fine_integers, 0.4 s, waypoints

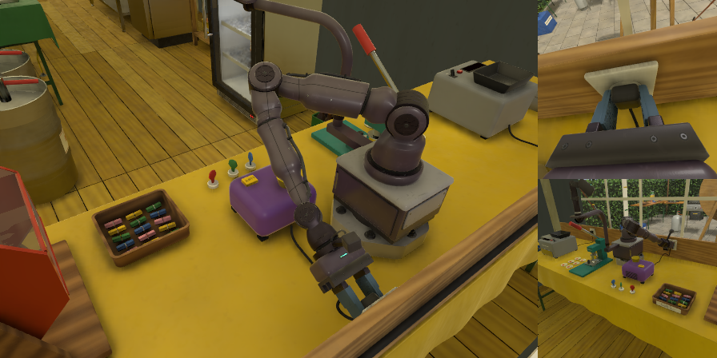R 270 190 116, 0 91 -41, 100 0 0, 35. Camera 649 398 708, -47 -62 -63, -81 58 3
27026,19006,11573,-15172,-15119,-9806,3521

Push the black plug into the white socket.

26962,18929,11572,-15168,-15115,-9811,5621
